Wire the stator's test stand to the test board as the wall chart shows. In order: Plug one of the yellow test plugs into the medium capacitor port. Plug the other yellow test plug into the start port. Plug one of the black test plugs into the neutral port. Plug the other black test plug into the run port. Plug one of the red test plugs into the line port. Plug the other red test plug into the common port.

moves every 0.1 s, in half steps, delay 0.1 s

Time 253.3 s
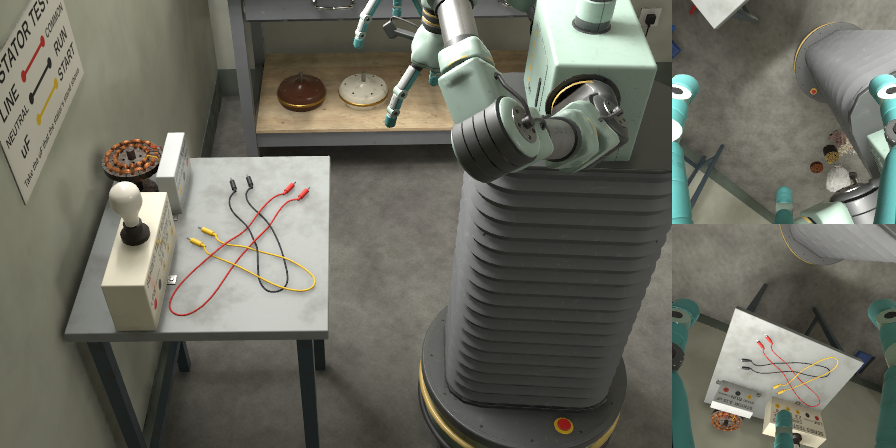C543 R525691590500600500491500400142t500418647i571541647m429541647e541651656 L536683515501600500509500600142t500582647i571459647m429459647e549653453

R502498502 L502498502
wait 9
B500503502
R504498502 B501511509
B502523518
B503534527
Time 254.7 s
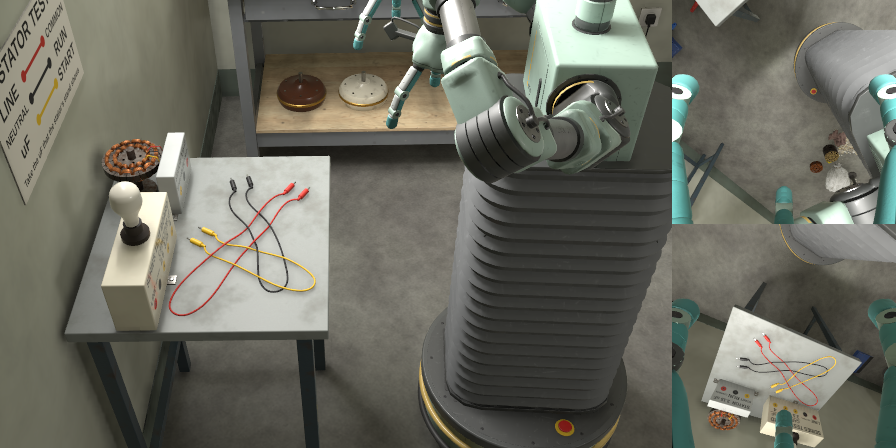C543 R524691586500600499493499400142t500418647i571541647m429541647e538651650 L537683511500600499506501600142t500582647i571459647m429459647e551653447

B504544535
B504552541
L504498494 B504558545
B504561548
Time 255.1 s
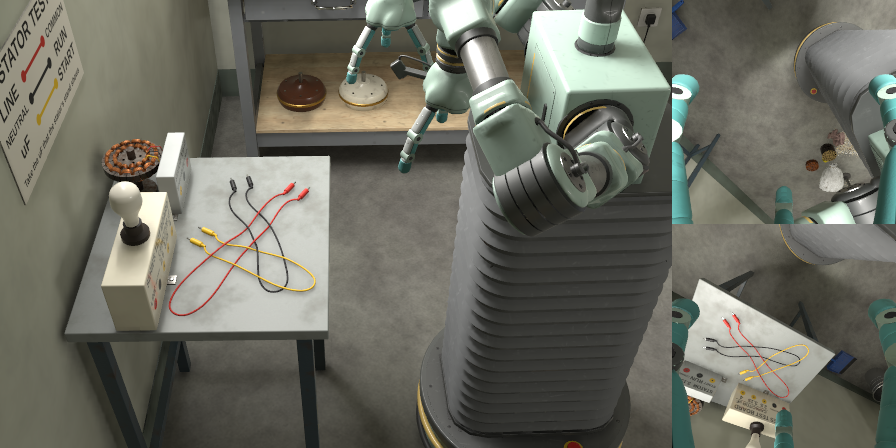C543 R519691552501600500505500400142t500418647i571541647m429541647e526650619 L540684479501600500495500600142t500582647i571459647m429459647e562653419

B505562550
B504561549
B504558546
B504553542
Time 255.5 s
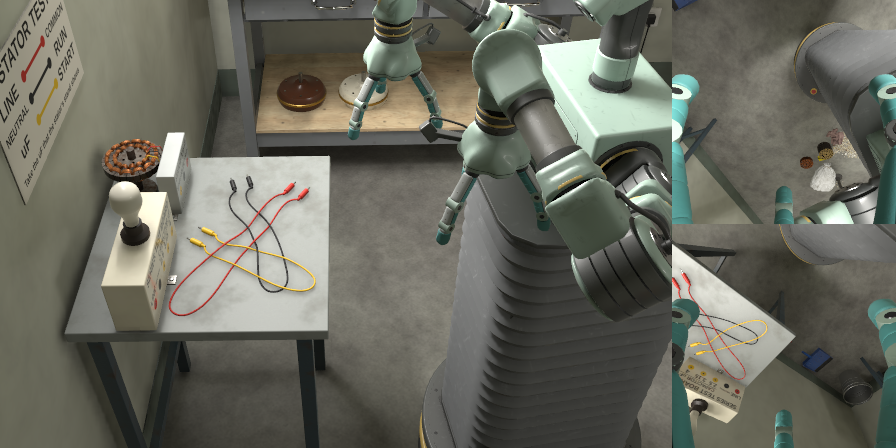C543 R519691513500600500519500402142t500418647i571541647m429541647e516651581 L550684444501600500481500598142t500582647i571459647m429459647e580653388

B504546536
B503536529
B502525520
B501513511
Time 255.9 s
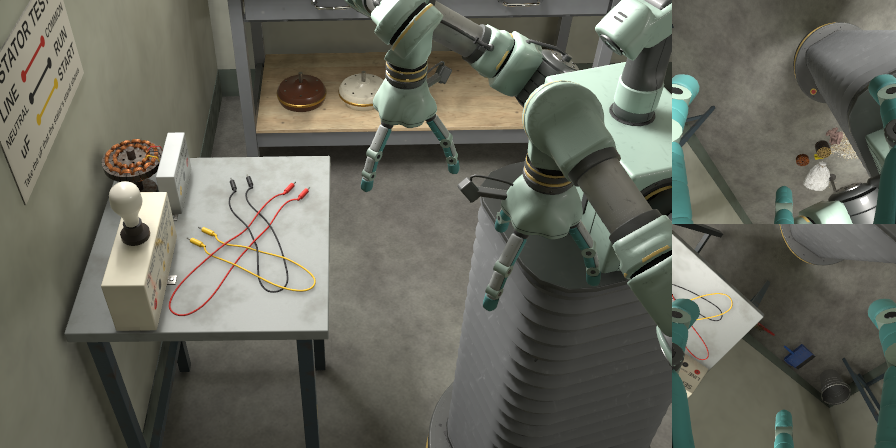C543 R522691487500600501527501404142t500418647i571541647m429541647e513651557 L559684422500600501472499596142t500582647i571459647m429459647e592652370

hold
hold
hold
hold
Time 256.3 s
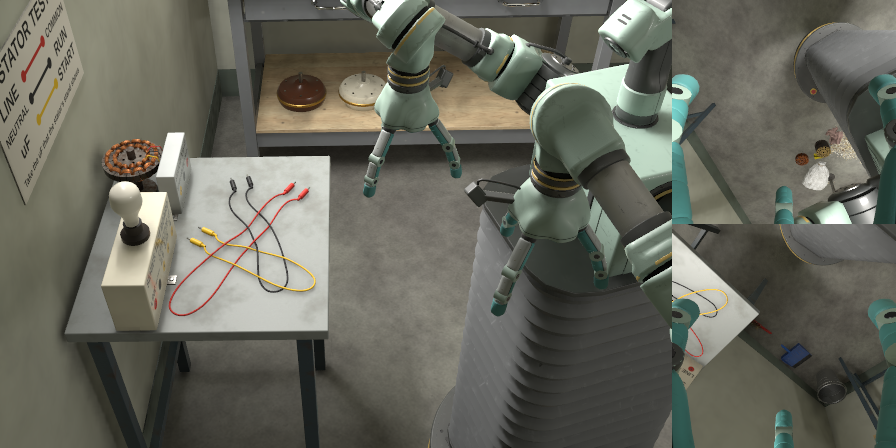C543 R521691489501600500528499404142t500418647i571541647m429541647e513651555 L559683423501600500472500596142t500582647i571459647m429459647e593653369

hold
hold
hold
hold
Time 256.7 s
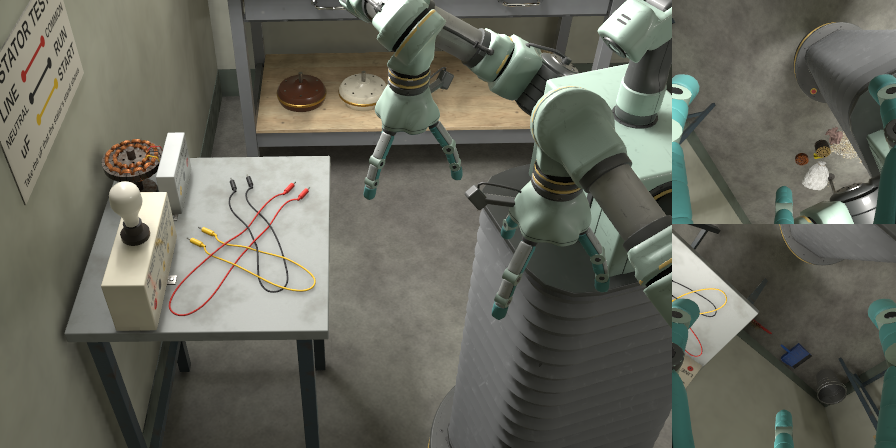C543 R522691487500600500528500404142t500418647i571541647m429541647e513651554 L560684421501600500472500596142t500582647i571459647m429459647e594653368

hold
hold
hold
hold
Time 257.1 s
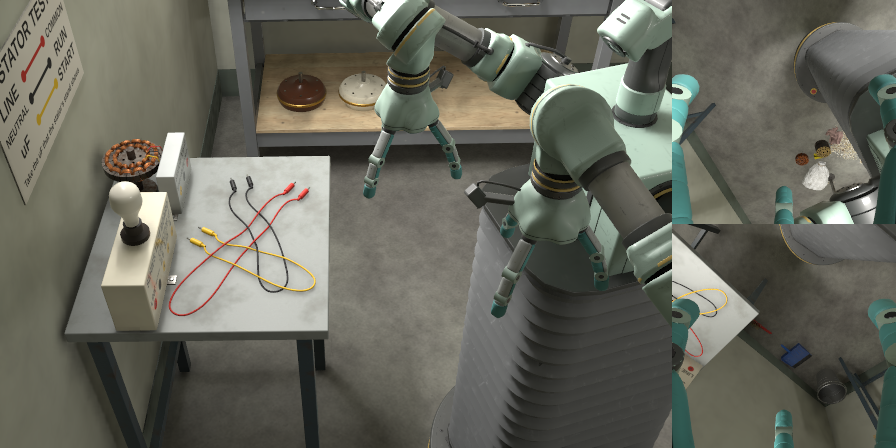C543 R522691487500600500528500404142t500418647i571541647m429541647e513651554 L559683422501600500472500596142t500582647i571459647m429459647e594653368

R496498506494488496500t500504500i497498500m503498500
R486500512486476492500t500512500i490494500m510494500
R475502521474462489500i490494500m510494500
R463506529464454485500t500510499i491495499m509495499
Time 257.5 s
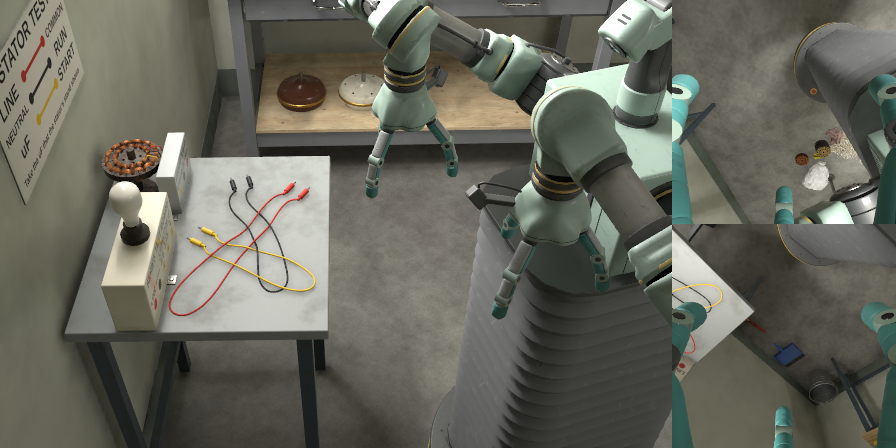C543 R521691488503600496535496406131t500426647i564537647m436537647e512652556 L560683421500600500472500596142t500582647i571459647m429459647e594653368

R453512535454452485500t500506500i491495500m509495500
R447518538446454486500t500505500i490495500m510495500
R441524540440462488500t500505500i490494500m510494500
R439530542434468490500t500506500i490494500m510494500
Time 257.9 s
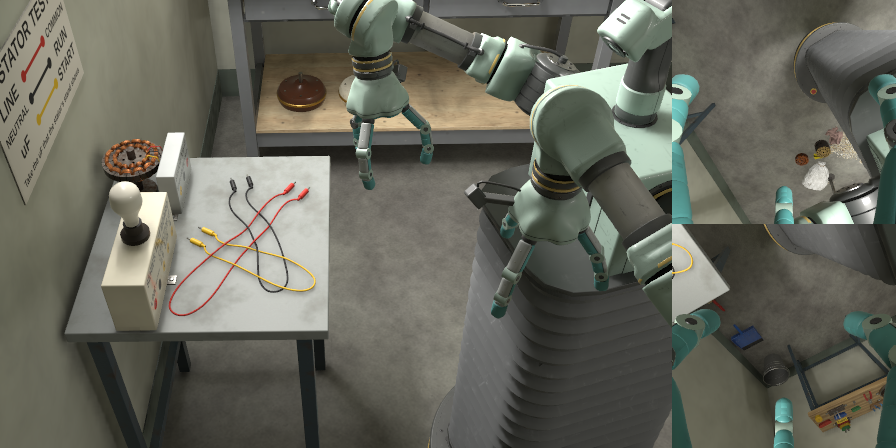C543 R512694492516594470557466425105t500436647i551530647m449530647e509668573 L559683422501600500472500596142t500582647i571459647m429459647e594653368

R435534546430476494500t500508500i490494500m510494500
R433538548428484498500t500508500i490494499m510494499
R431542548426494502500t500509500i490494495m510494495
R431546548426502506500t500509500i490494491m510494491
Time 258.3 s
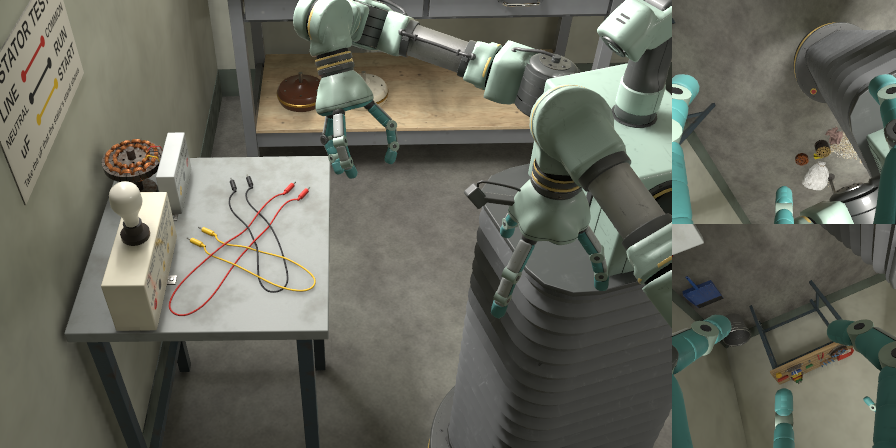C543 R502699498524576439563440450079t500446647i538522645m462522645e512688591 L559683422501600500472500596142t500582647i571459647m429459647e594653368

R431552548428510512500t500509500i488493487m512493487
R429554548430518516500t500511495i490494490m510494490
R427558548435526520500t500512491i490495495m510495495
R425562550439534524500t500511489i491495499m509495499
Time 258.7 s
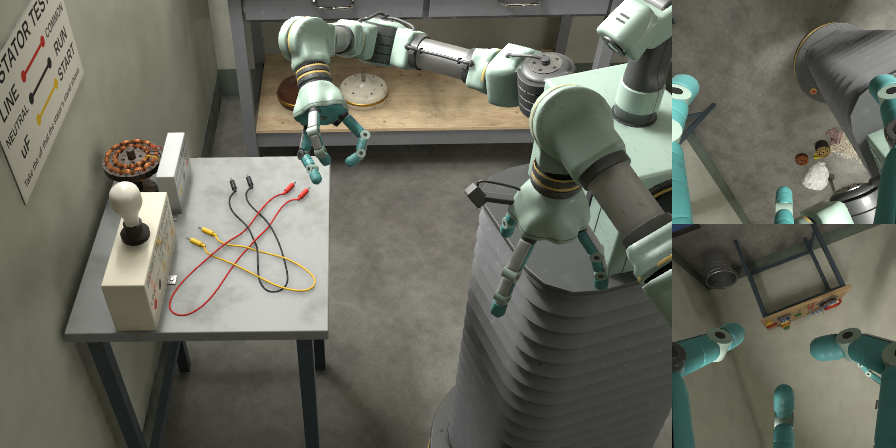C543 R490707505514548414565430471049t500460642i525514633m475514633e522707606 L559683422501600500472500596142t500582647i571459647m429459647e594653368

R424566552447542528500t500512491i495497500m505497500
R420570552455550531500t500510495i495497500m505497500
R418574553465556535500t500507497
R414578553477560537500t500505499
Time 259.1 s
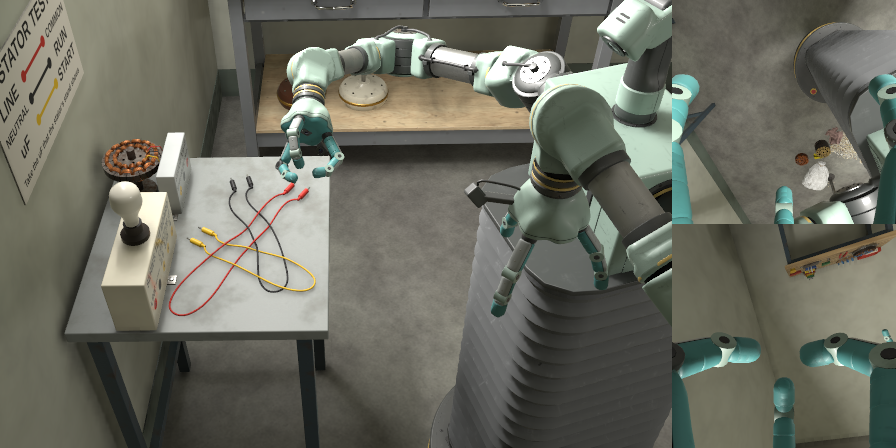C543 R477717512486524404569433474030t500473633i518511633m482511633e535719616 L559683422501600500472500596142t500582647i571459647m429459647e594653368

R412582555493562536500t500504500
R413582551507562536500t500505500
R431566542513550530500t500504499i497498498m503498498
R449548532517536522500t500506497i492495495m508495495
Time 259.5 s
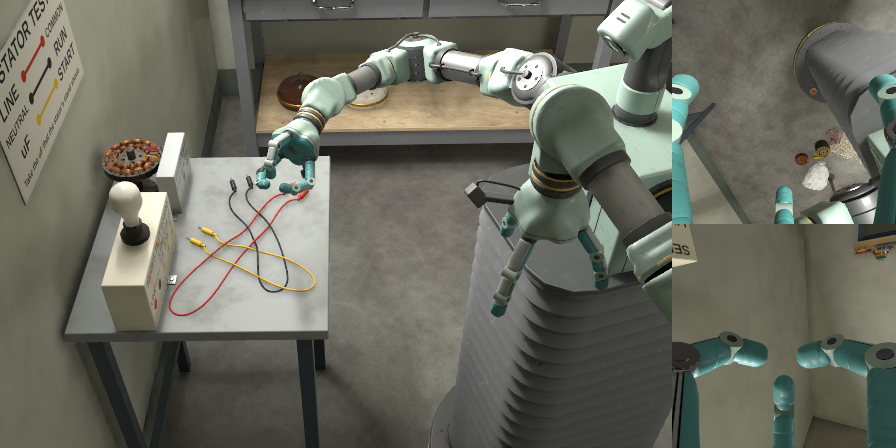C543 R462730521453517414569446451025t500478633i517510633m483510633e542723619 L559683422501600500472500596142t500582647i571459647m429459647e594653368

R465534523516526516500t500502499i498499499m502499499
R471528519516522512500t500500501i503502502m497502502
R472526517516518512500
R466532517524520511500
